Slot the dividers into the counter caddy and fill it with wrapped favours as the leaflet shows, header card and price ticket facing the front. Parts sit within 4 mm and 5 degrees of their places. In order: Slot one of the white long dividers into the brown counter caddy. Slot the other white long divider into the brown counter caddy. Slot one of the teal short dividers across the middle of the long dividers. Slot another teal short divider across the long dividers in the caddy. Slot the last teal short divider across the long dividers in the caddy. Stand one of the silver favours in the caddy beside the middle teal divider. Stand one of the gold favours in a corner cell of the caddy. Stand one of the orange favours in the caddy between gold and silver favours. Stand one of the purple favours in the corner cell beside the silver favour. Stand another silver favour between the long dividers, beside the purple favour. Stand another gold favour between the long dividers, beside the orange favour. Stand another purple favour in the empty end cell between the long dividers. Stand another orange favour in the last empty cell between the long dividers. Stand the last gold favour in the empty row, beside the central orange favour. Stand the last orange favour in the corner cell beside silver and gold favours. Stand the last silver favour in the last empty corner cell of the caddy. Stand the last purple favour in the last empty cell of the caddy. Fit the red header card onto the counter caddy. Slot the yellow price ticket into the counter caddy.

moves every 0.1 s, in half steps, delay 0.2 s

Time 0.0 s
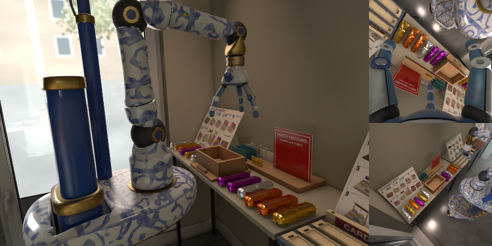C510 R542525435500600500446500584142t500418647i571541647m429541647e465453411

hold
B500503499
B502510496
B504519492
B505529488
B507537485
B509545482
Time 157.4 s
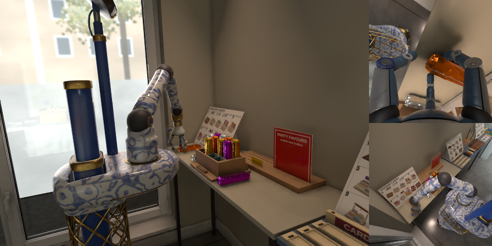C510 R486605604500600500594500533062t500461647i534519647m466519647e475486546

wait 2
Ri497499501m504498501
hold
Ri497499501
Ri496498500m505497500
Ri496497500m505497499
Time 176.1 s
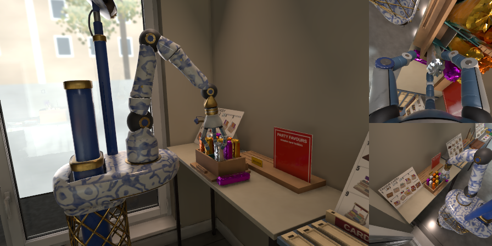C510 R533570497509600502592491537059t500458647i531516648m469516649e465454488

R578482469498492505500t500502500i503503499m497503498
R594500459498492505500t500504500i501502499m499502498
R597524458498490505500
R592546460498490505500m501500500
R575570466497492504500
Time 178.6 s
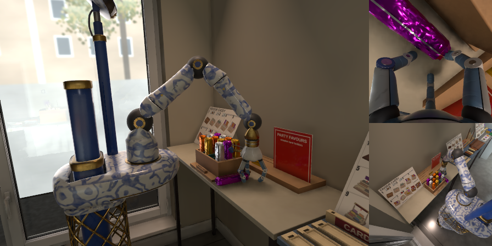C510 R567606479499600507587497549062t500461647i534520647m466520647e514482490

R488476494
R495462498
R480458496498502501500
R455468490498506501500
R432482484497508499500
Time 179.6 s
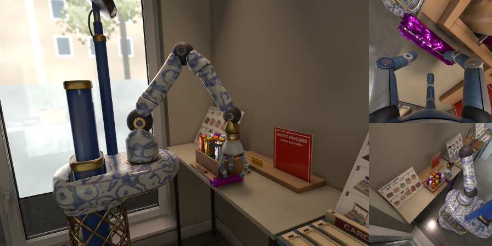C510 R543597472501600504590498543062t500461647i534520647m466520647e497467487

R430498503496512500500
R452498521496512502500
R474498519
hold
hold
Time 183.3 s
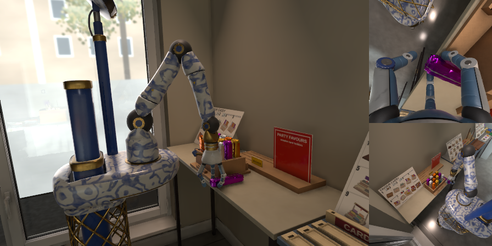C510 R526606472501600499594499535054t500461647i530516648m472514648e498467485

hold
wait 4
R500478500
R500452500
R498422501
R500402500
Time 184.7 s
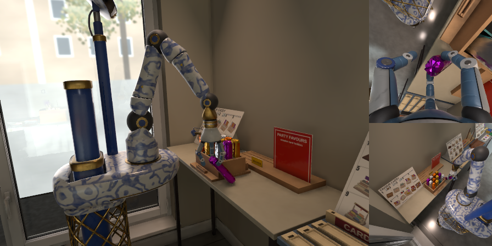C510 R526576473502600500594498535053t500461647i530516648m473514648e467454485

R487410551499498503500
R481436571
R476460585501498502500
R475476590501496502500
R475480590
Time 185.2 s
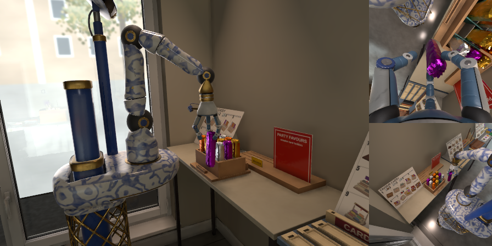C510 R522554484501600499593499535053t500461647i530516648m473514648e449453478

R477484582
R480488565
R490494538
R496498515
hold
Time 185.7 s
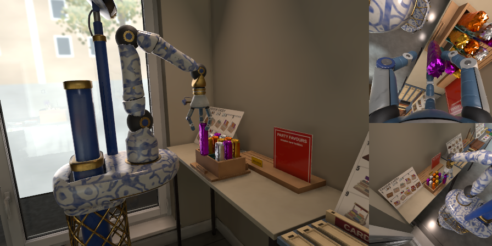C510 R516550504501600499593500537053t500461647i530516648m473514648e447453478

hold
hold
R513500505
R525500510502498499500
R530502512
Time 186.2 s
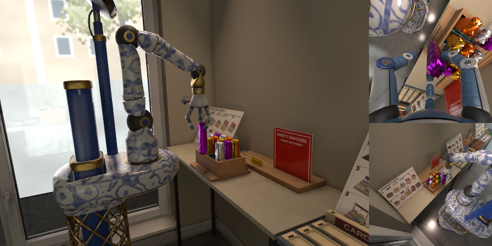C510 R516550505501600500593500537053t500461647i530516648m473514648e448453479

R530502512
R530502512503500501500
R530502512
R529504510
R529506508
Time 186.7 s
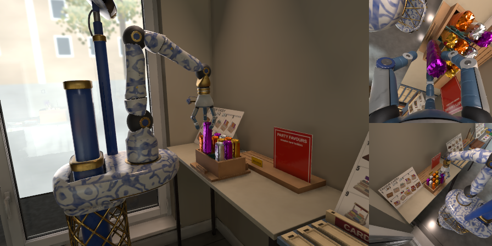C510 R524550508500600501593500538053t500461647i530516648m473514648e455453484

R521516507
R513528505
R503536501502500499500
R497544499503500496500
R493550499504500494500
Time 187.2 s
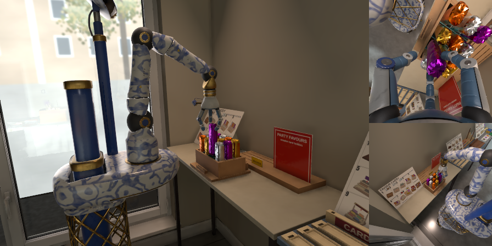C510 R530555510500600501593500538053t500461647i530516648m473514648e462454488

R493550499504500494500
R495532498502500495500
hold
hold
hold
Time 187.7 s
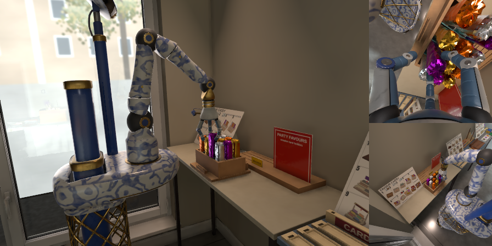C510 R529566510504600503593495538053t500461647i530516648m473514648e464454489

R500500500i495499499m505500499
R497500499i498500500m502500500
Rt500499500i501500500m499500500
R497496499t500498500i501501500m499501500
R497478499t500497500i502501500m498501500
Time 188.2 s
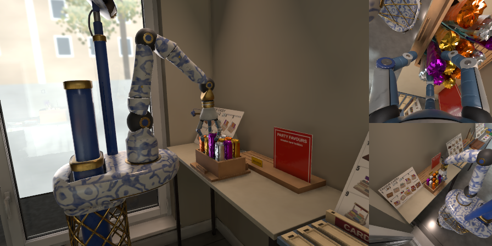C510 R528566510504600504593495538054t500461647i531516649m472514648e463454489

R498458501t500497500i502502500m498502500
R498450501t500497500i503502499m497502499
R499454503t500499500i503503499m494504499
R498472501t500502500i502502498m496504499
R500490500t500503500i500502499
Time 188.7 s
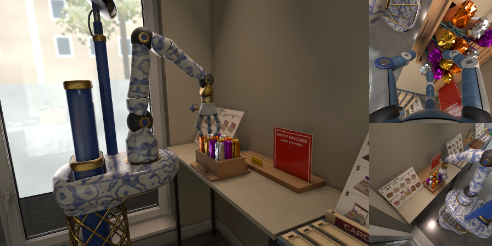C510 R528557510504600504593495538061t500457647i534518648m469516647e458453485

Rt500503500i499501499
Rt500502500
hold
B500495500
B501486500
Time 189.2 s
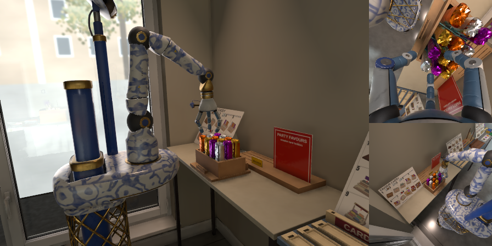C510 R528555510504600504593495538063t500460647i534520647m466520647e457453485

B502475500
B502465500
B502457501
B503450501
B504445501
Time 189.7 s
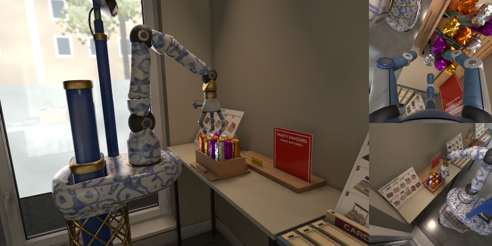C510 R533555500504600503592495538063t500461647i534520647m466520647e463453472

B504442500
B503442500
B503444501
B503447501
B503452501
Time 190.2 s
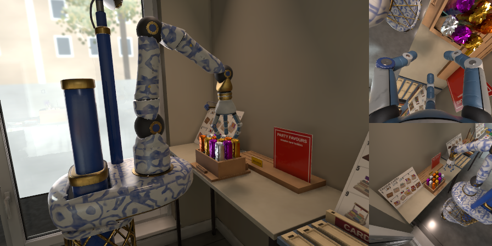C510 R545555473504600504592495538063t500461647i534520647m466520647e476453446

B502460500
B502469500
B501479500
B501490500
hold
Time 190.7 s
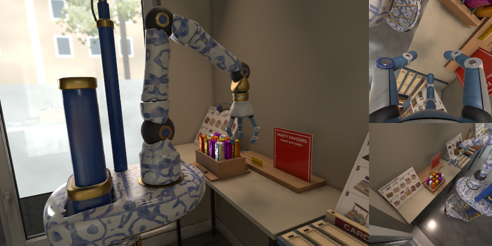C510 R554555454504600504592495538063t500461647i534520647m466520647e484453429

hold
hold
hold
hold
R524496513t500502500i499499500m502499500
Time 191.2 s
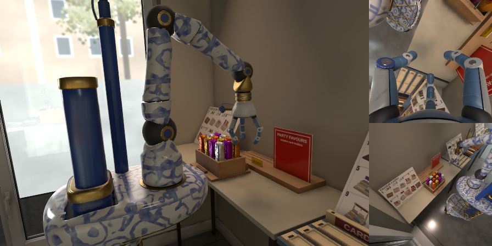C510 R555555453504600504592495538063t500461647i534520647m466520647e485453428

R550492525501500497500t500507500i494496500m507496500
R575490535t500512500i490494500m511494500
R587486542502500495500t500512500i489494500m511494500
R593486546502500495500t500512500i489494500m511494500
R593486546501500493500t500511500i490494500m510494500
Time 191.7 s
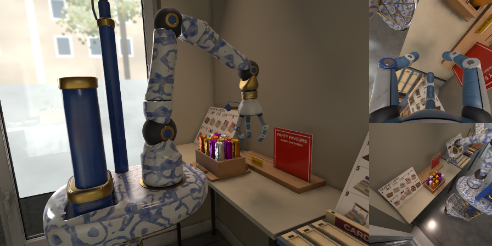C510 R566553459505600504592494538047t500469647i528516647m473516647e495455435

R592486544t500507497i491495496m509494496
R593486546502502495500t500502500i498499500m502499500
R593486546504502494500t500502500i497498499m504498499
R593486546503500492500t500511496i487493494m513492494
R592484544501500493500t500500501i500500501m500500501
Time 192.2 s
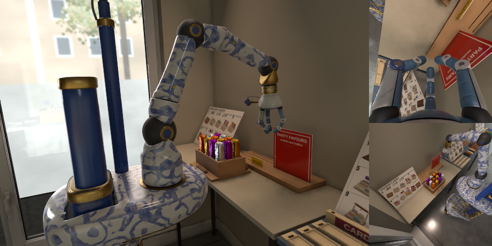C510 R590550471508600504592491537021t500481646i516509645m484509646e513463446

R590488543501500493500t500504499i496497499m505497498
R572500534t500495503i506503504m493504504
R549510523502500495500
R525508510m495503502
R508502503
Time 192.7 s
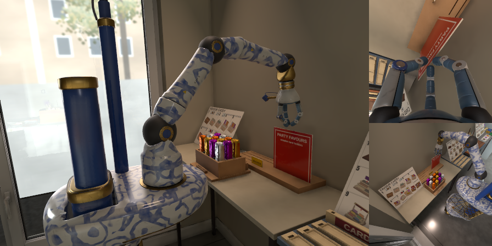C510 R612548481512599505592487538013t500485646i513507645m488507645e528475453

Rt500499500i501501500
hold
hold
R500500500
hold
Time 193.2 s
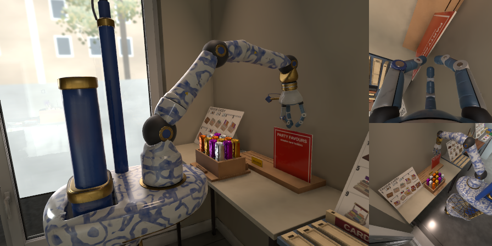C510 R614548482514599506592485537020t500482647i515509646m484509647e529476453

hold
R500512500
R497524499
R497532499
R497530499
R497528499
R498522501
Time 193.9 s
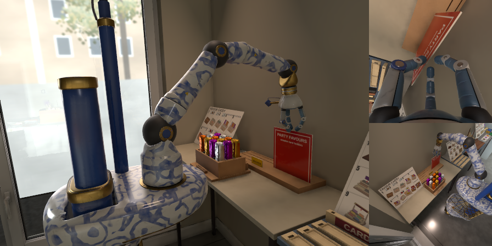C510 R613554482514599505592485537020t500482647i516509646m484509647e529476454

R500514500
hold
hold
hold
hold
Rt500503500i498499500m502499500
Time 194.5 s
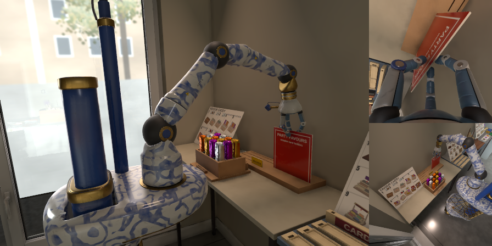C510 R613558482514599506592485537020t500482647i515509646m484509647e529477454

Rt500505500i496498500m504497500
Rt500505500
Rt500505500i496498500m505497500
Rt500505500i496497500m505498500
Rt500505500i496497500m505498500
Rt500501500i496497500m505497500
Ri495497499m505496499
